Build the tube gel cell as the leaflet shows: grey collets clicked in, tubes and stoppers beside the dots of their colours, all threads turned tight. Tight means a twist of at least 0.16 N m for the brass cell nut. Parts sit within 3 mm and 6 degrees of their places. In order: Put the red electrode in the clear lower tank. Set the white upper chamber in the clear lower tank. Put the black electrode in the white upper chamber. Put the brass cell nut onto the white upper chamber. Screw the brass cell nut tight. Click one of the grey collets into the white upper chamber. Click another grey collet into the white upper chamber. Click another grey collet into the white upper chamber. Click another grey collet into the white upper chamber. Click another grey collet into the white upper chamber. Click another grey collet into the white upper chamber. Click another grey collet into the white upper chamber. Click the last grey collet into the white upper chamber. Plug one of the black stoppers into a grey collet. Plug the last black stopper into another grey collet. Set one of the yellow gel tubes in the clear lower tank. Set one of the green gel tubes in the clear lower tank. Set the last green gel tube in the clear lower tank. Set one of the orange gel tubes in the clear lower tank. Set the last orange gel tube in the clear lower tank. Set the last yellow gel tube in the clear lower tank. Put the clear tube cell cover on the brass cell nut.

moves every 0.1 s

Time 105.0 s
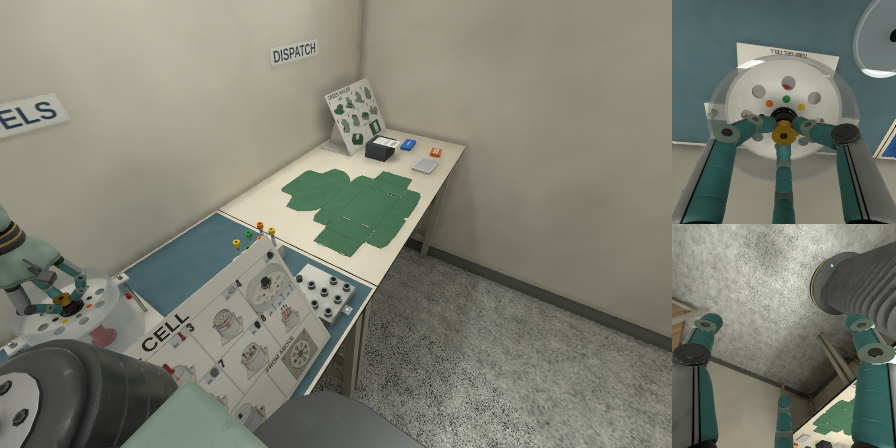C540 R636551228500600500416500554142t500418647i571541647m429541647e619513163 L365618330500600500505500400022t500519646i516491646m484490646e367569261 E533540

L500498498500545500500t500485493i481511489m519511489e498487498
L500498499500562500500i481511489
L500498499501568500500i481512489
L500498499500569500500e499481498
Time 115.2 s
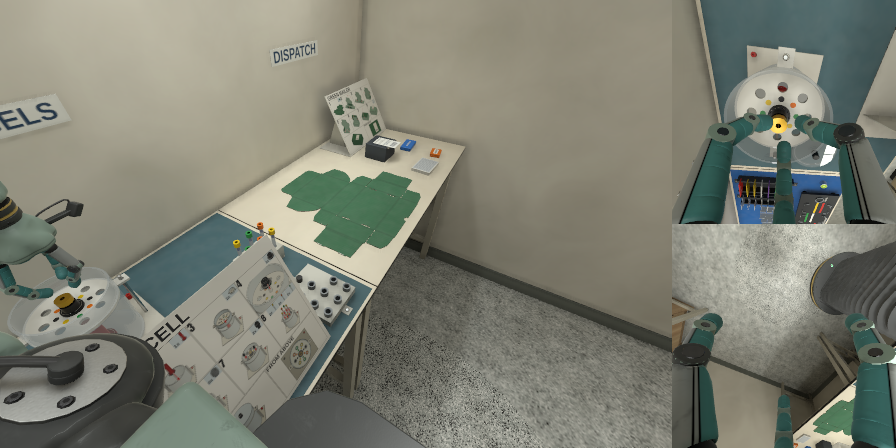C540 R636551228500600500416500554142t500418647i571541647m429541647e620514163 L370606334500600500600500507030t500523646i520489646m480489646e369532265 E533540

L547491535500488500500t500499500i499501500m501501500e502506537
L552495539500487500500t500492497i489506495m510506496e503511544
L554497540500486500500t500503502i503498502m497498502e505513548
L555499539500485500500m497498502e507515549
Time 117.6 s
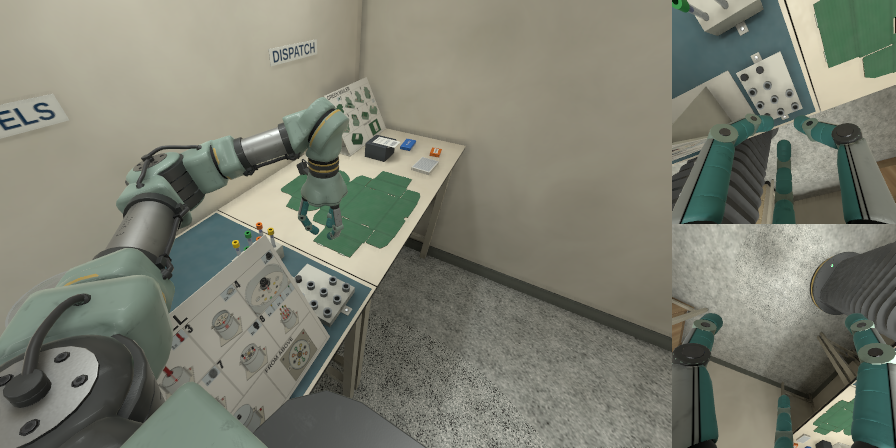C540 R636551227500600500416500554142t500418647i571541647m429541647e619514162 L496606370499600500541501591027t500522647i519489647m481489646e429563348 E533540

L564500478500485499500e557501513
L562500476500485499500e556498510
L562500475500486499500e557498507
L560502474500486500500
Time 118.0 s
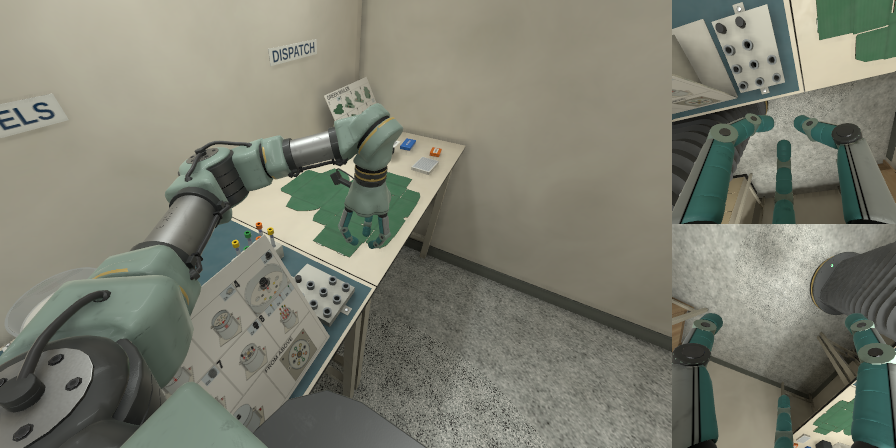C540 R636551227500600500416500554142t500418647i571541647m429541647e618514162 L518606362500600499524501597027t500522647i519489647m481489646e448563352 E533540

L559503475500487500500e559500501
L552507478500488500500e552502498
L543509482500490499500e543507496
L528509487500493499500
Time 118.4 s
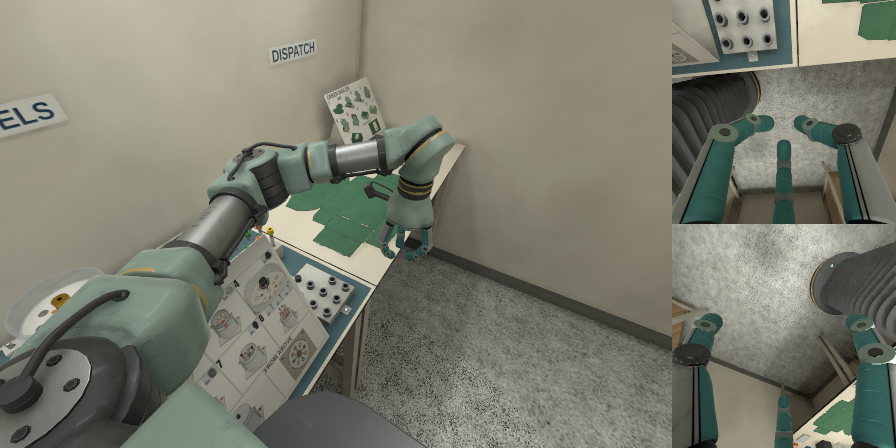C540 R636551227500600500416500554142t500418647i571541647m429541647e618514162 L536609355499600499511501599027t500522647i519489647m481489646e465563352 E533540

L515510492
L505507496
hold
hold
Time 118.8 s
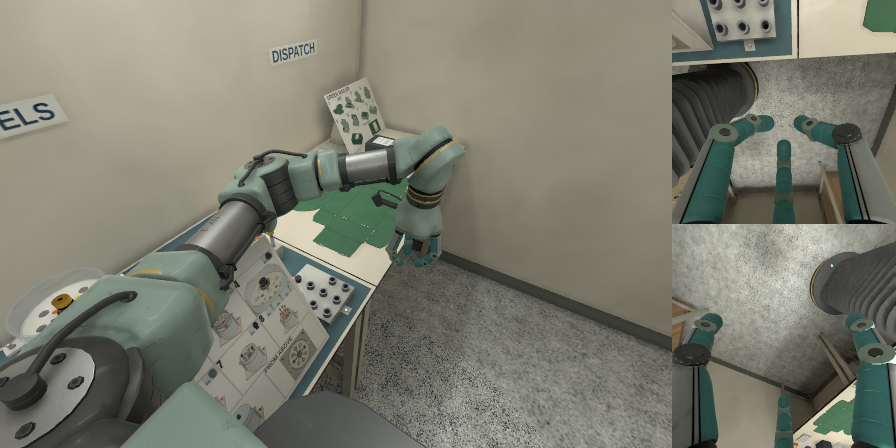C540 R635551227500600500416500554142t500418647i571541647m429541647e618514162 L539611354500600499509501600027t500522647i519489647m481489646e470566351 E533540

hold
hold
hold
L498499500
L497500501
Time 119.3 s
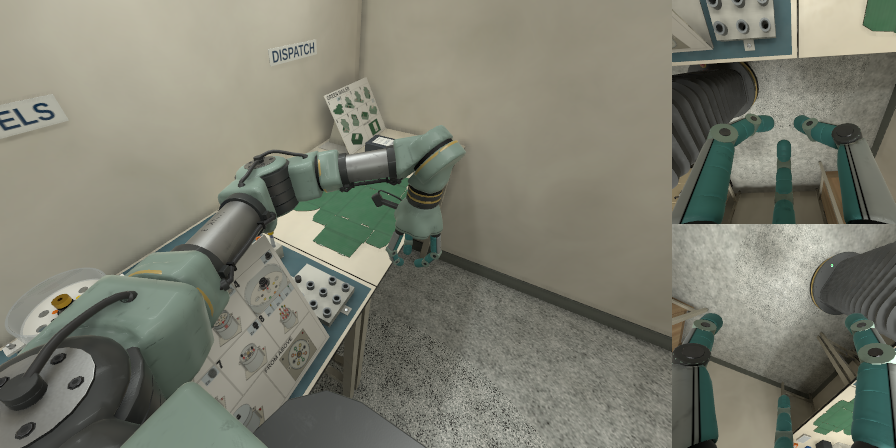C540 R636551227500600500416500554142t500418647i571541647m429541647e618514162 L539611354500600499509501600027t500522647i519489647m481489646e470566351 E533540

hold
hold
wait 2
R498496499 L498496499
R498489499e500489503 L498489499e502491500
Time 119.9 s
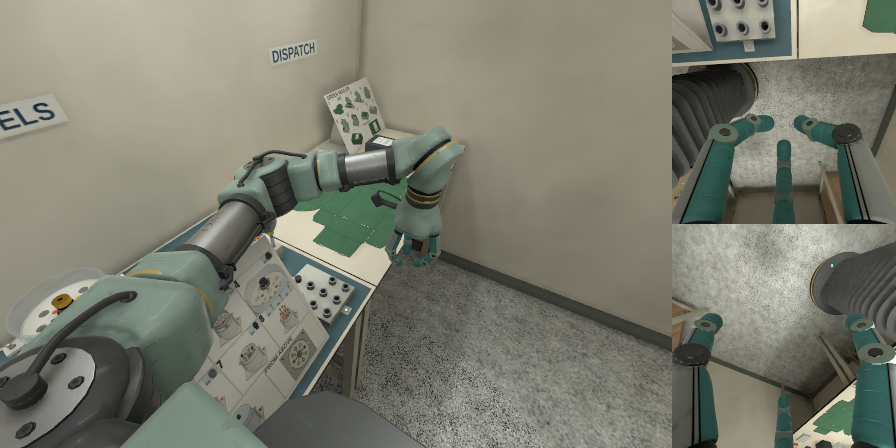C540 R636551227500600500416500554142t500418647i571541647m429541647e618514162 L538611354500600499509501600027t500522647i519489647m481489646e469566351 E533540

R498480499e500480503 L498480499e502482500
R498472499e500472503 L498472500e502474500
R498471499e501471503 L498471500e502472500
R498476499e503475502 L498476500e502476499
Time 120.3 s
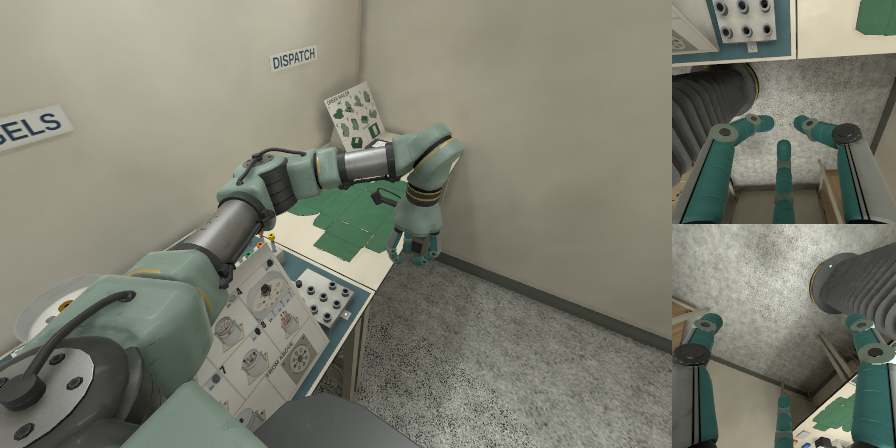C540 R636550227500600500416500554142t500418647i571541647m429541647e617512162 L538610354500600499509501600027t500522647i519489647m481489646e469565352 E533540

R498484500 L499485500e503486499
L499494499500499500500e503494499
hold
hold
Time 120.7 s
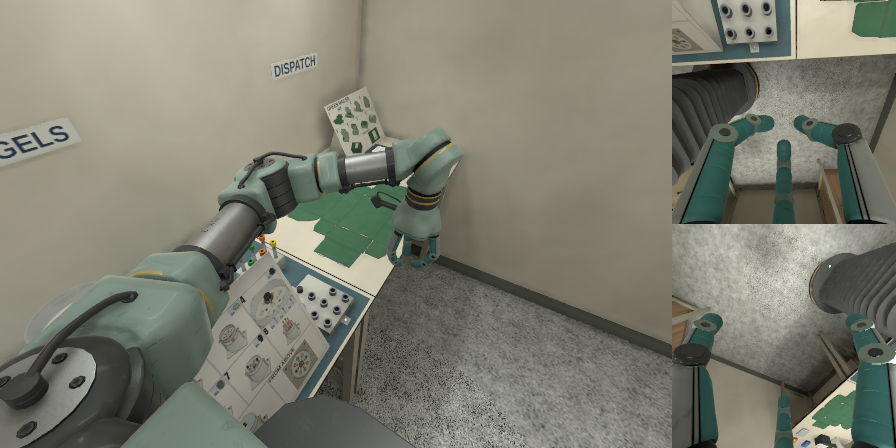C540 R636552227500600500416500554142t500418647i571541647m429541647e618514162 L538612354500600499508501600027t500522647i519489647m481489646e469567351 E533540

hold
R498498499
hold
L498498500 B501499504
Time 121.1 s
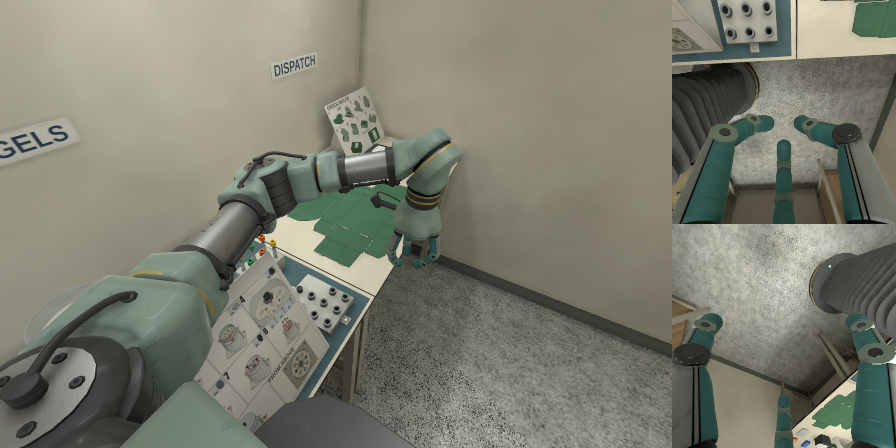C540 R636552227500600500416500554142t500418647i571541647m429541647e618514162 L538612354500600499508501600027t500522647i519489647m481489646e469566351 E533540

B503496514
B507491528
B510487541
B513484553
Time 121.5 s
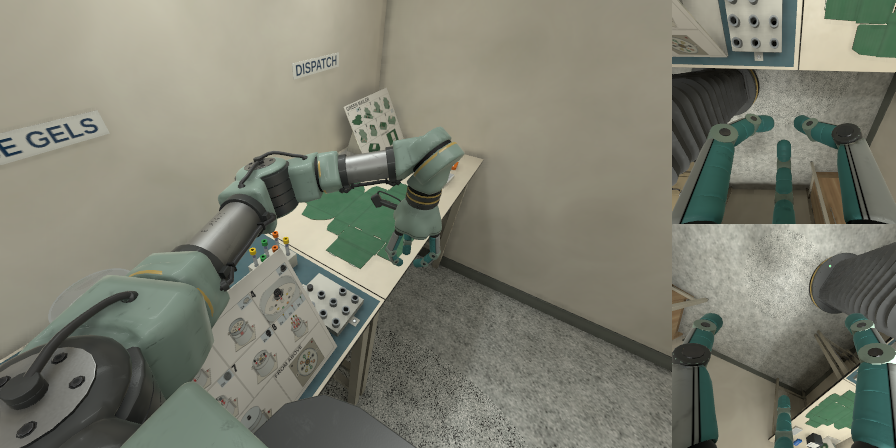C540 R636552228500600500416500554142t500418647i571541647m429541647e617514160 L539612355500600499508501600027t500522647i519489647m481489646e472566352 E533540

B515482563
B518480571
R497498499 B519478576
B520477579
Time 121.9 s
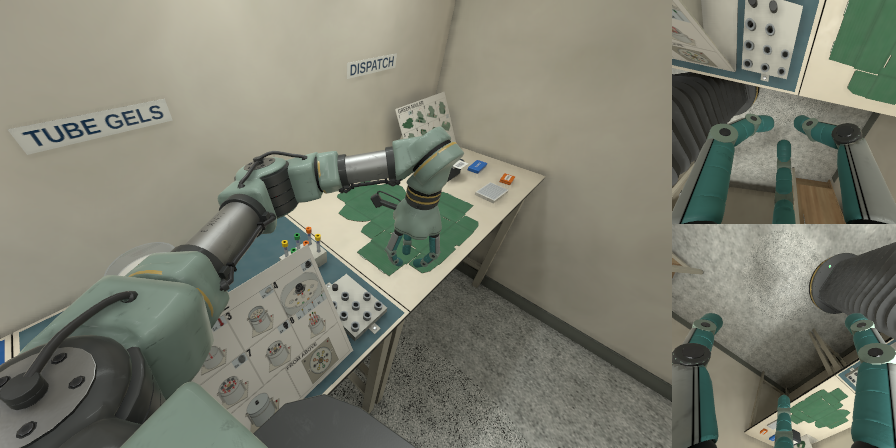C540 R636552227500600500416500554142t500418647i571541647m429541647e615514159 L538612354500600499508501600027t500522647i519489647m481489646e471566352 E533540

B520477580
B519478578
B518479574
B517481568
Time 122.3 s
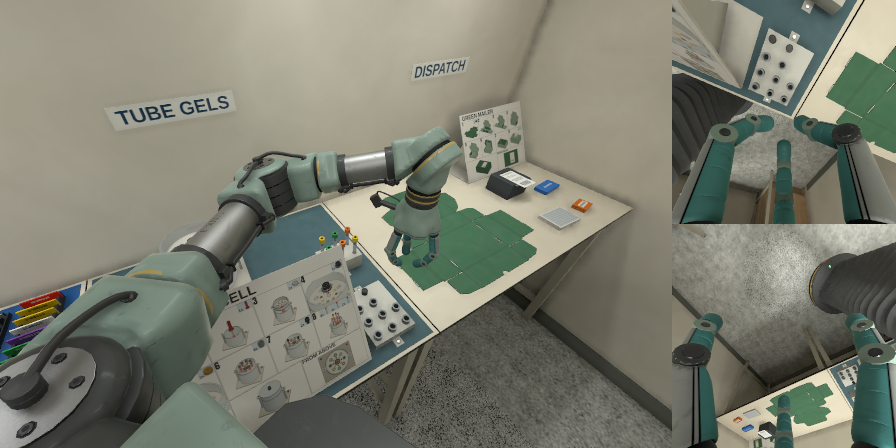C540 R635552227499600500416500554142t500418647i571541647m429541647e615514159 L538612354500600499508501600027t500522647i519489647m481489646e470566352 E533540

B515483559
B511486549
B508489537
B505493524
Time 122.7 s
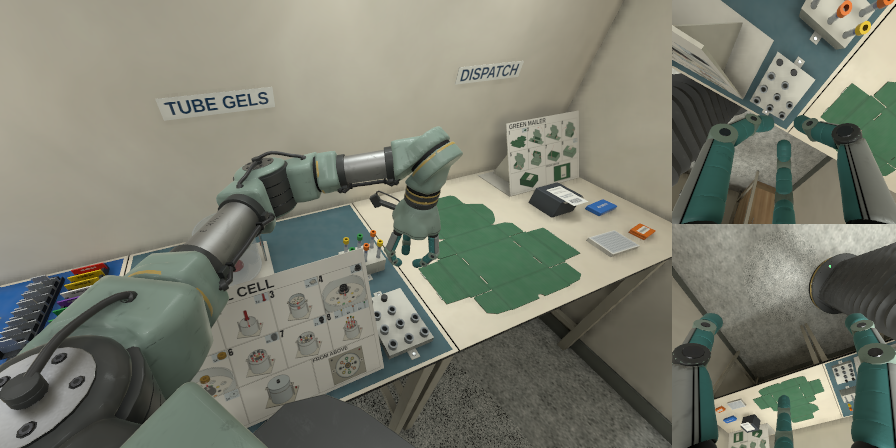C540 R635552227499600500416500554142t500418647i571541647m429541647e616514160 L538612354500600499508501600027t500522647i519489647m481489646e469566351 E533540

hold
hold
hold
hold
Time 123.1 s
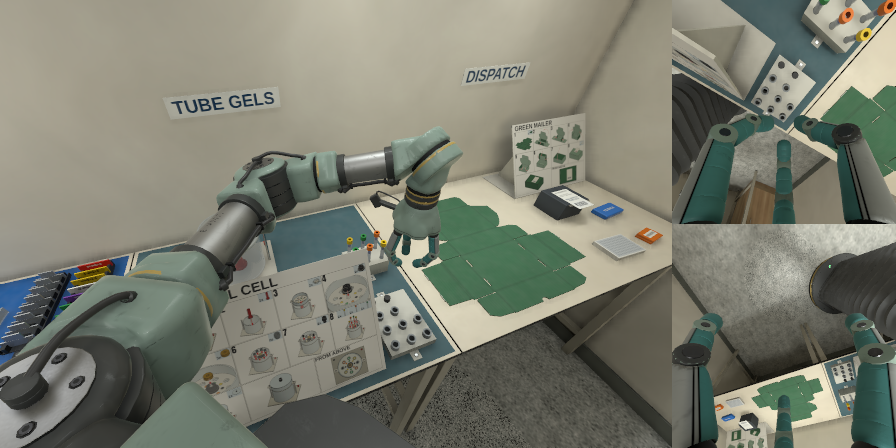C540 R635552227500600500416500554142t500418647i571541647m429541647e618514162 L538612354500600499508501600027t500522647i519489647m481489646e469566352 E533540

hold
hold
Le502496500
Le498484502
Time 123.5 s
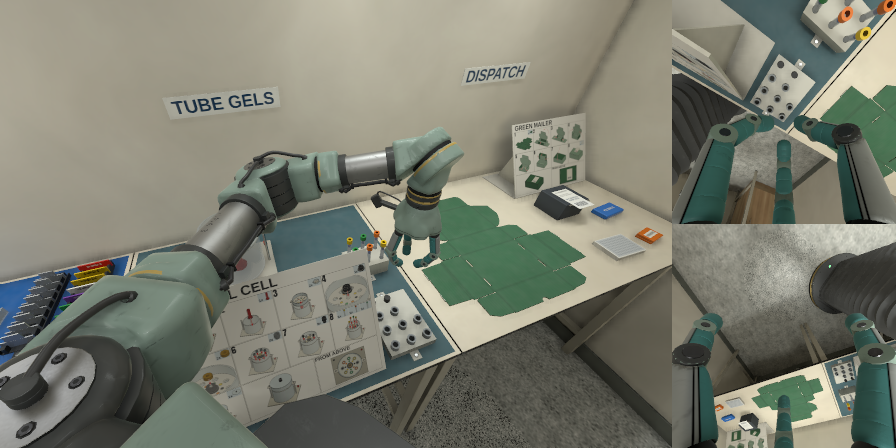C540 R636552227499600500416500554142t500418647i571541647m429541647e618514162 L538612354500600499508501600027t500522647i519489647m481489646e469566351 E533540

Le497475502
Le497470503
Re501499503 Le499467501
Le500468500
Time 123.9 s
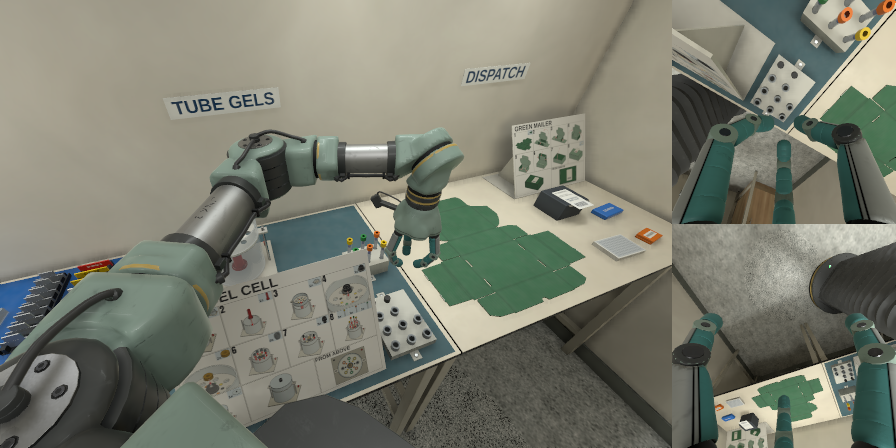C540 R636552227500600500416500554142t500418647i571541647m429541647e618514162 L538612354500600499508501600027t500522647i519489647m481489646e468556352 E533540

Le502465498
Le503463497
Le505466496
Le507464494
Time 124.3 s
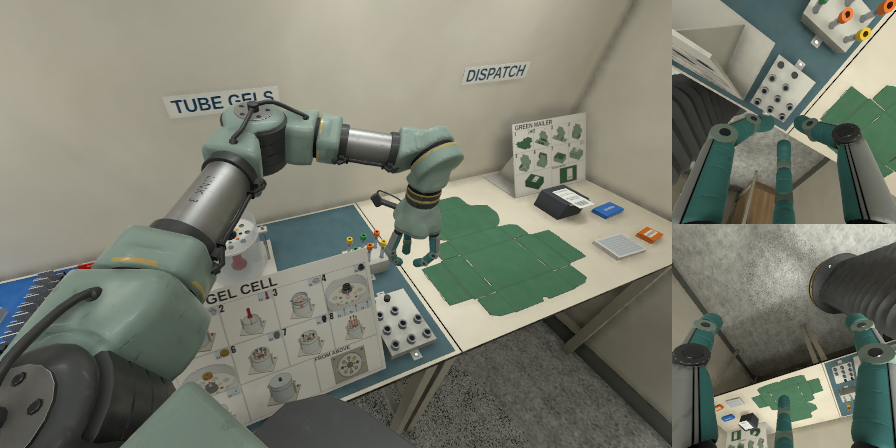C540 R636551227500600500416500554142t500418647i571541647m429541647e618514162 L538612354500600499508501600027t500522647i519489647m481489646e468544351 E533540

Le509465493
Le511465491
Le512467490
L498498500e511474491
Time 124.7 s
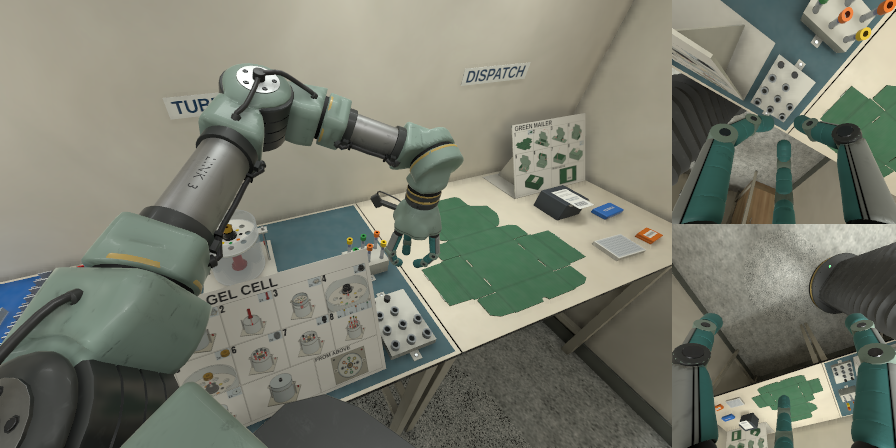C540 R636552227500600500416500554142t500418647i571541647m429541647e618514162 L538612354500600499508501600027t500522647i519489647m481489646e471532349 E533540

hold
hold
hold
L498500500
L498505500
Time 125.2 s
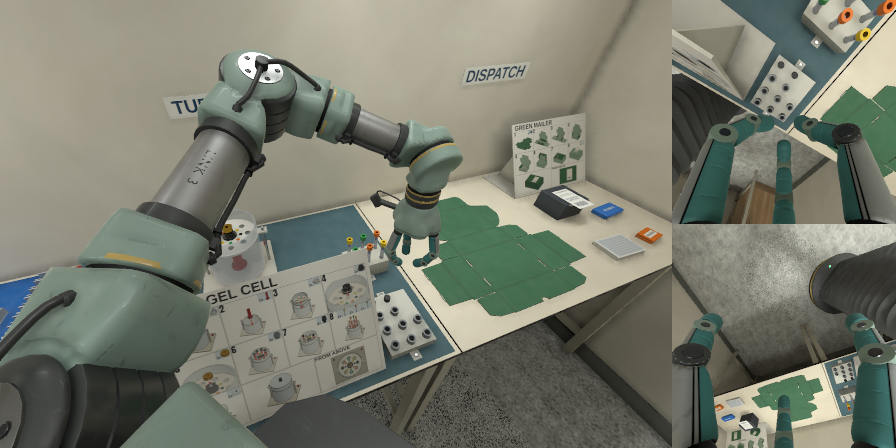C540 R635552227500600500416500554142t500418647i571541647m429541647e618514162 L538612354500600499508501600027t500522647i519489647m481489646e472528347 E533540

L497512499501500501500
L496525499501500502500
L495538498501500504500
L495551499501500504500
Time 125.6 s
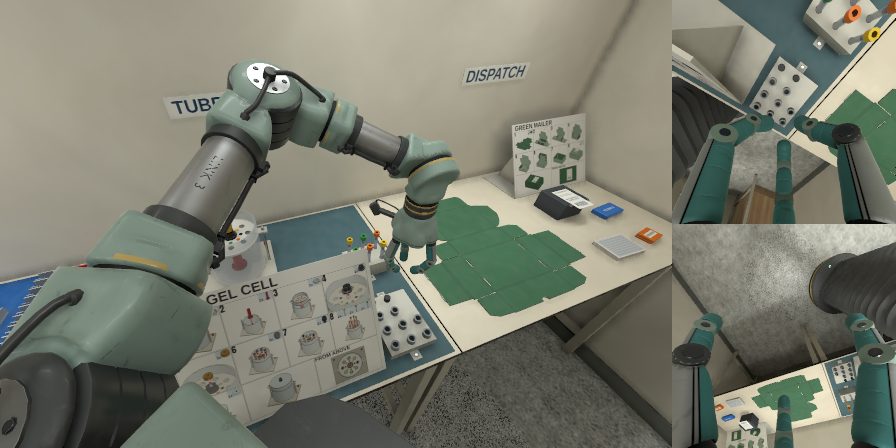C540 R636552227500600500416500554142t500418647i571541647m429541647e618514162 L538619354498600500508500600027t500522647i519489647m481489646e474532348 E533540

L495556499502500504500
L494555499502500504500
L494550498
L493545497501500502500
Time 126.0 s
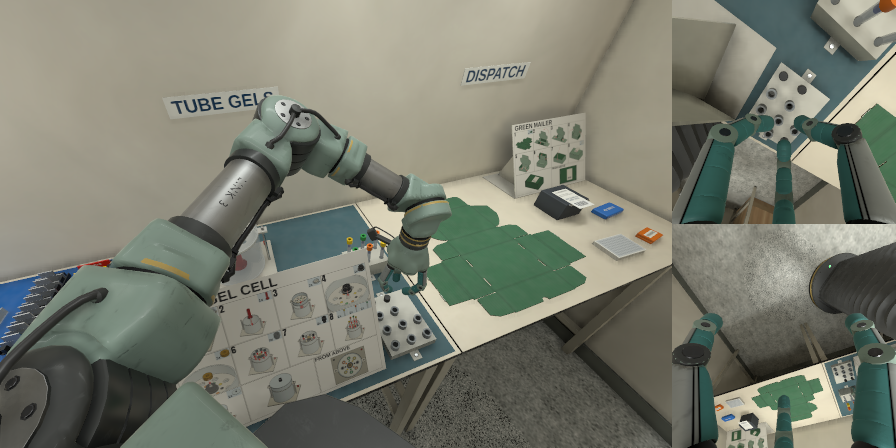C540 R636552227500600500416500554142t500418647i571541647m429541647e618514162 L536638354492600502508499600027t500522647i519489647m481489646e479544349 E533540

L493542497
L493538497
L494535498
L495527498
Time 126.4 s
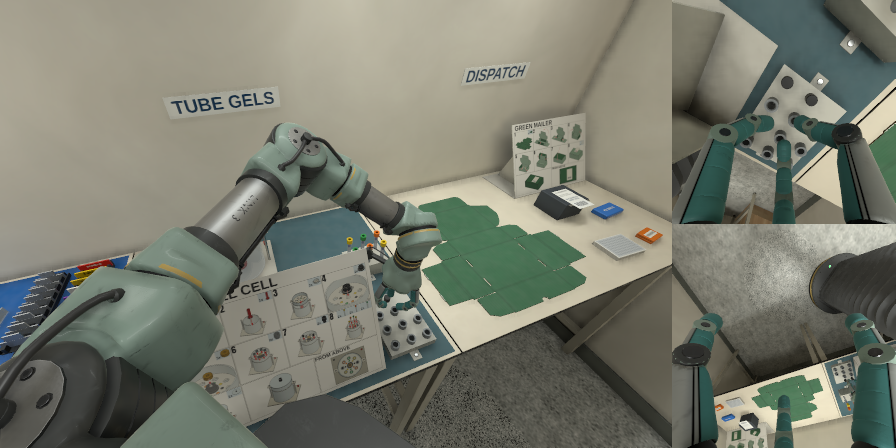C540 R635552227500600500416500554142t500418647i571541647m429541647e618514162 L534652353491600502508499600027t500522647i519489647m481489646e481553350 E533540

L496519499
L497509499
hold
hold
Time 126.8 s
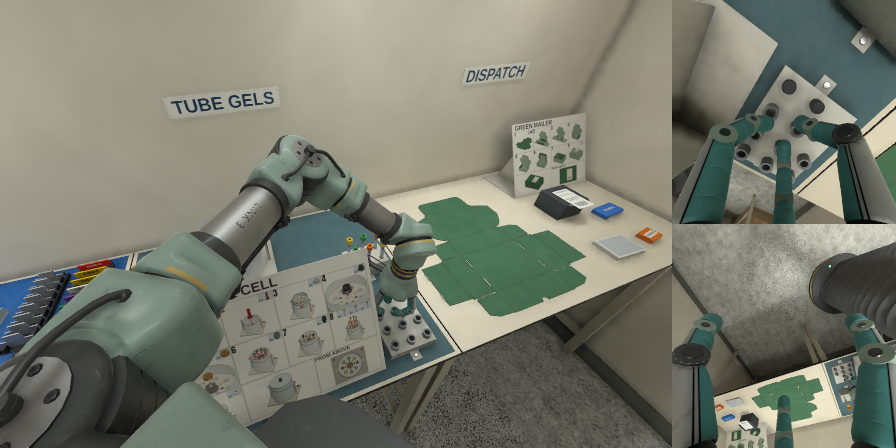C540 R635552227500600500416500554142t500418647i571541647m429541647e618514162 L534658353492600502508499600027t500522647i519489647m481489646e481557349 E533540

hold
L494502498
L489505496
L484509495e487511503
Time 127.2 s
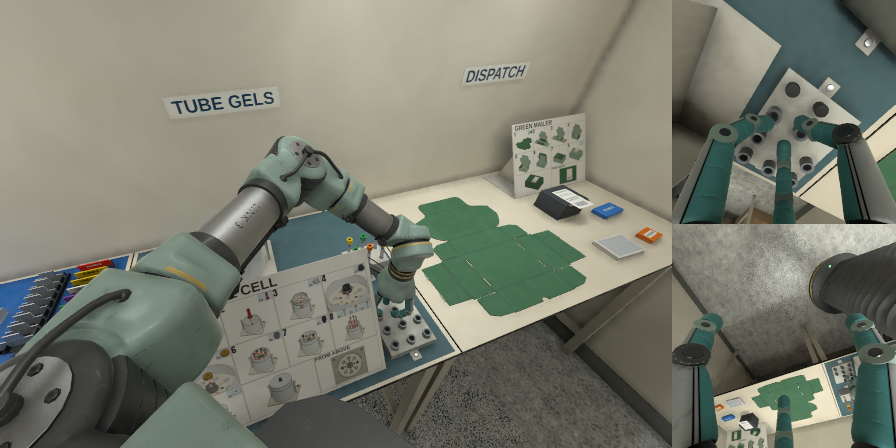C540 R635552227500600500416500554142t500418647i571541647m429541647e618514162 L532658353491600502508498600027t500522647i519489647m481489646e480557350 E533540

L483512495500501500500
L487513496
L493512497
hold
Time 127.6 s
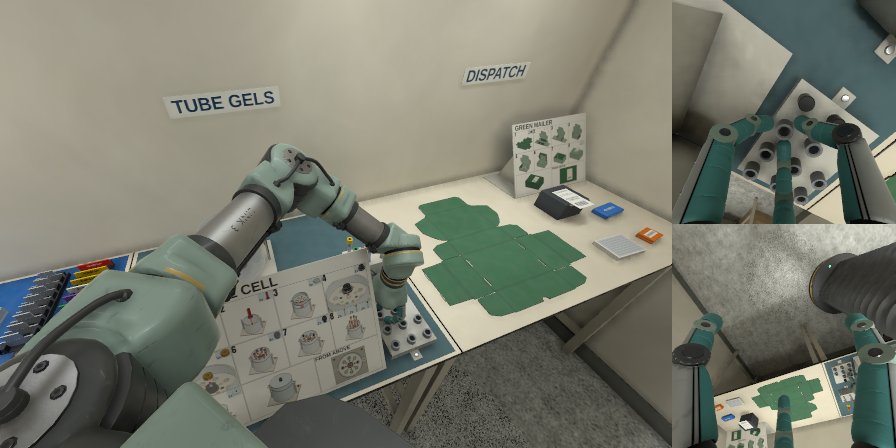C540 R636551227500600500416500554142t500418647i571541647m429541647e618514162 L528663351491600502509499600027t500522647i519489647m481489646e477561350 E533540

hold
L499500500
Lt500495500i496502500m503502500
Lt500494500
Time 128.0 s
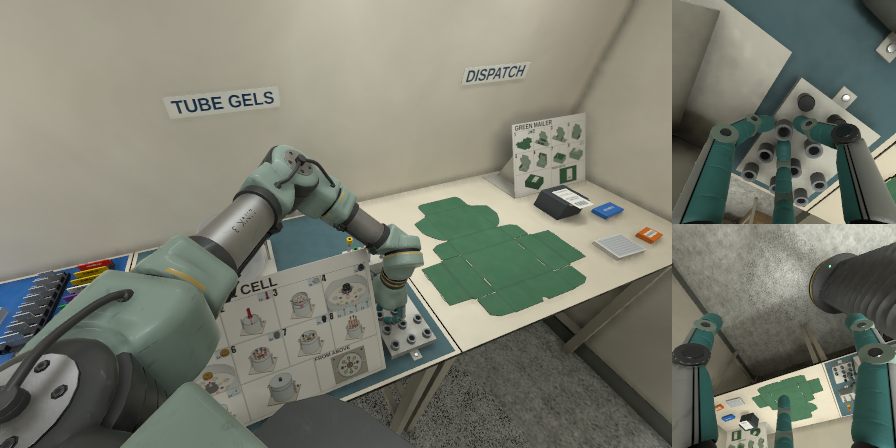C540 R636551227500600500416500554142t500418647i571541647m429541647e618514162 L528663351491600502509498600023t500519647i517490647m483490646e477562351 E533540

Lt500494500i496503500m503502501
Lt500494500i496503500m503502501
Lt500499499i500500499m501501500
Lt500496498i495503497m503502498
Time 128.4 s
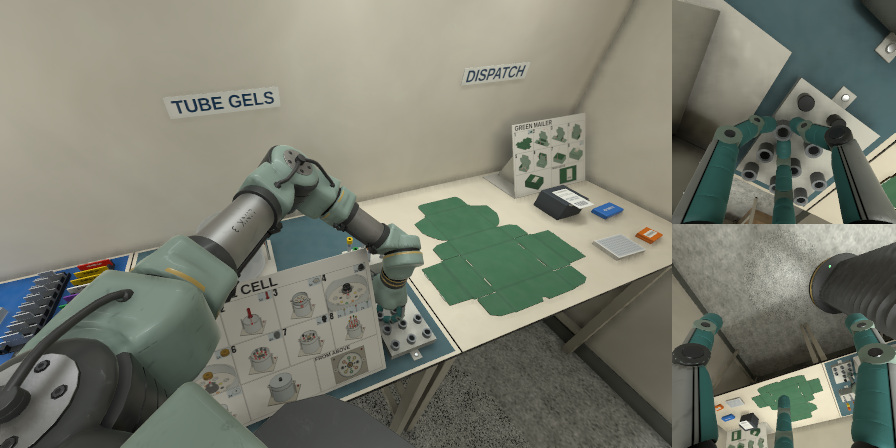C540 R636551227500600500416500554142t500418647i571541647m429541647e618514162 L528663351492600502509498600019t500516647i516490647m485491647e477562351 E533540

Lt500493496i491506495m508505496
Lt500490495i488507494m510506494
hold
hold
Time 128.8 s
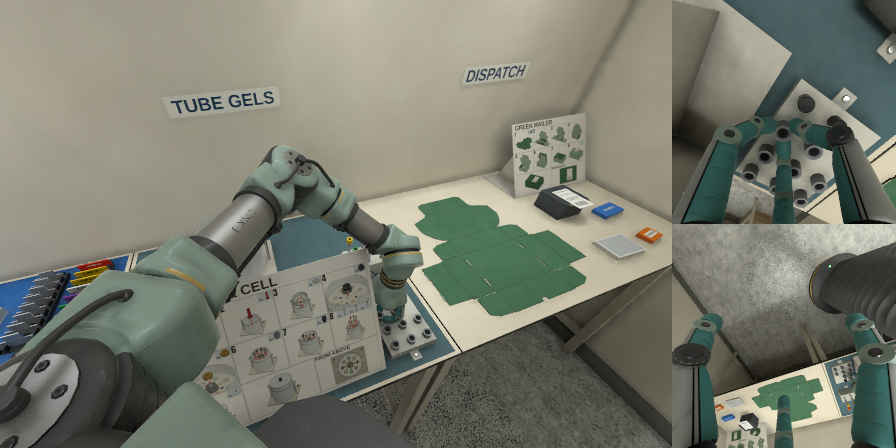C540 R636551227500600500416500554142t500418647i571541647m429541647e618514162 L528664351491600502509499600016t500515646i515491646m486492646e477562350 E533540

L499492499t500494497i493505496m506503497
L500486499
L506481502
L511480505t500494498
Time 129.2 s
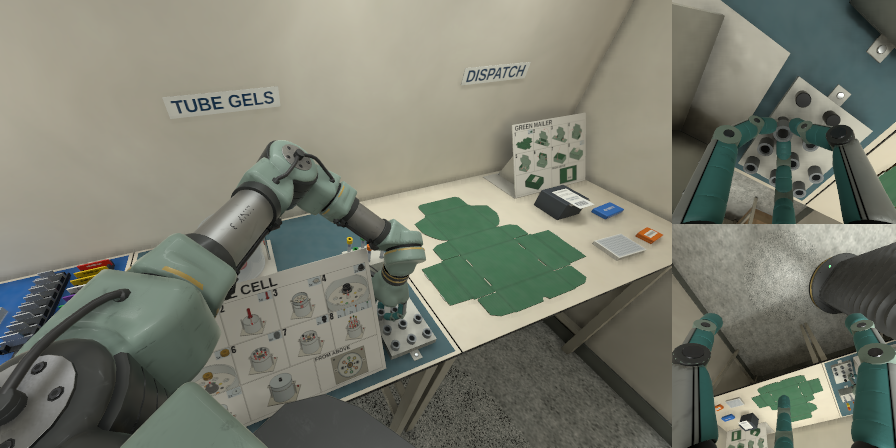C540 R636551227500600500416500554142t500418647i571541647m429541647e618514162 L529660352491600502509498600017t500515646i515491646m486491646e477560351 E533540

L508476508499502500500
L500471512499505500500
L488468523498511499500
L479468533497517498500
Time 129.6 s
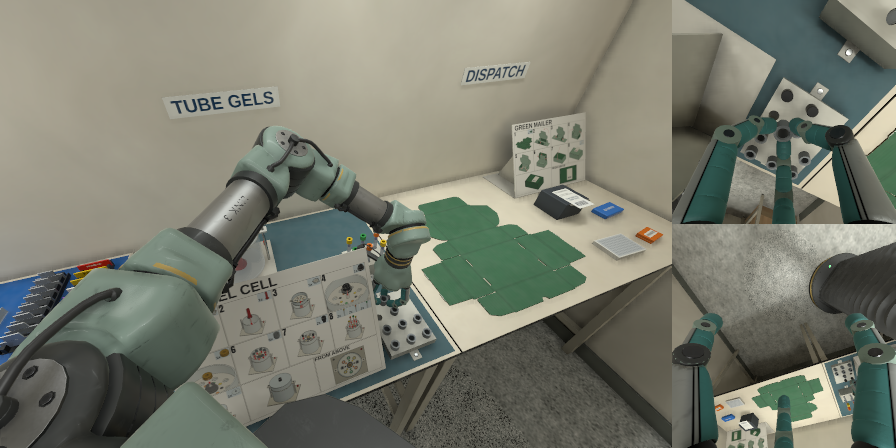C540 R635551227499600500416500554142t500418647i571541647m429541647e618514162 L529650357492600501517500599017t500515647i515491646m486491646e476554351 E533540

L474471541496521498500
L473474544495523498500
L473476544495523498500
L473477543496524498500
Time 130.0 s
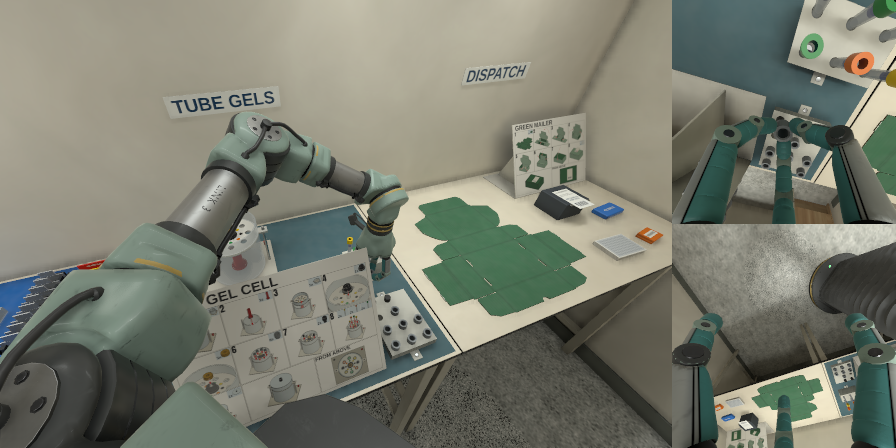C540 R636551227500600500416500554142t500418647i571541647m429541647e618514162 L521642372495600497542505591017t500515647i515491646m486491646e467549352 E533540

L472478540496524497500
L471478538497524497500
L470478536497523497500
L470478533497524497500
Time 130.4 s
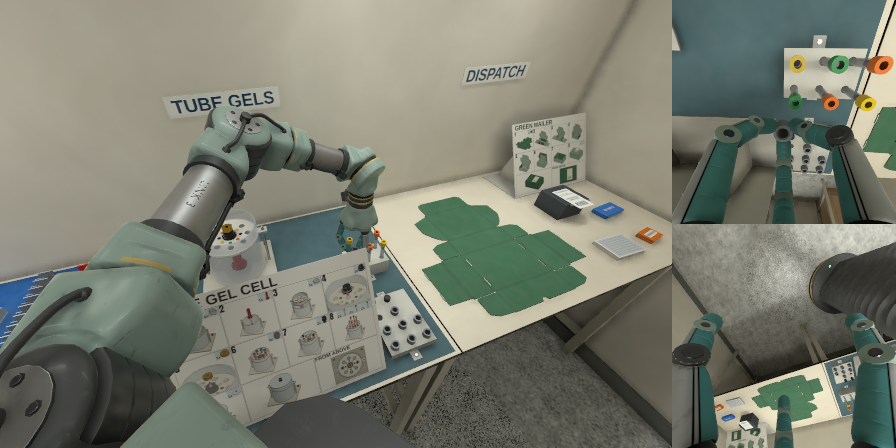C540 R636551227500600500416500554142t500418647i571541647m429541647e618514162 L511634385497600495565506576017t500515647i515491646m486491646e459547352 E533540

L468479530497524497500
L468478528497524496500
L467478525497524496500
L466478523497524496500
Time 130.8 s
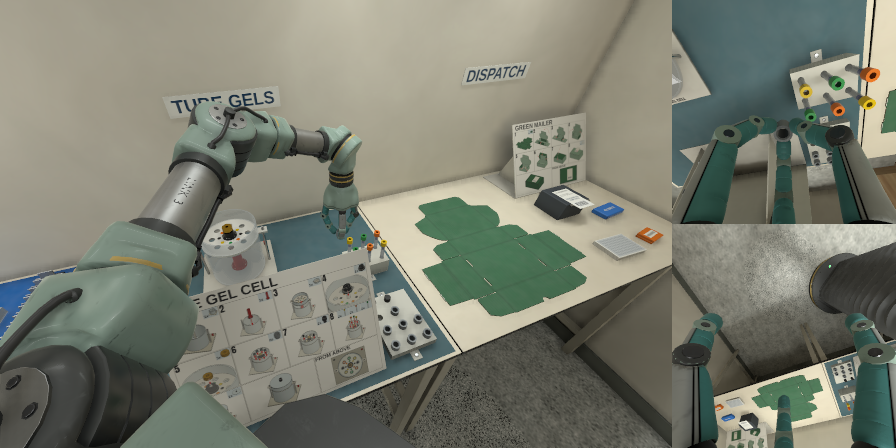C540 R636551227500600500416500554142t500418647i571541647m429541647e618514162 L501627394500600491584505554017t500515647i515491646m486491646e454545352 E533540

L465478519497524496500
L464478517497523496500e487500499
L463478514497523496500
L463479511498523495500
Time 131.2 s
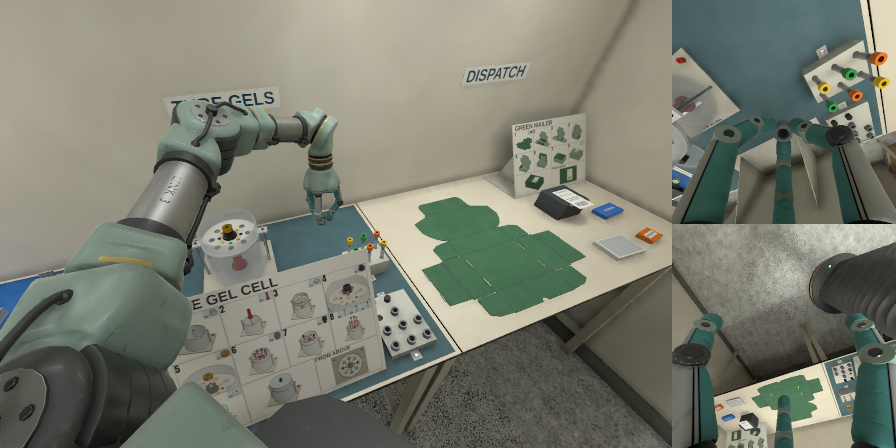C540 R636552227500600500416500554142t500418647i571541647m429541647e618514162 L489621400502599487596502529017t500515647i515491646m486491646e449545352 E533540

L462479508498524495500i493506497
L461478505498524495500
L460478503498524495500
L459478501498523495500e479499496
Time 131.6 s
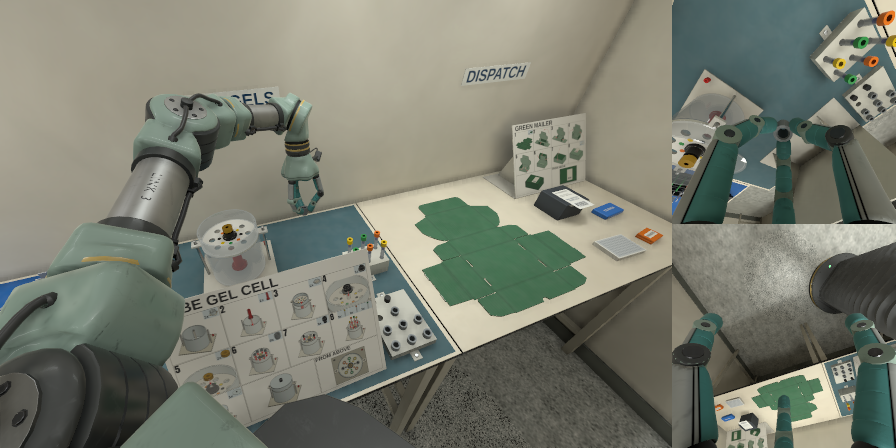C540 R636552227500600500416500554142t500418647i571541647m429541647e619514162 L476614403504599485600496501017t500515647i515491647m486491646e441542350 E533540

L458479498498523494500e476499495
L457478495498523494500e475496494
L456478492498523494500t500493497m507504497e474493492
L456478489499523494500i492506496m508504497e471494491
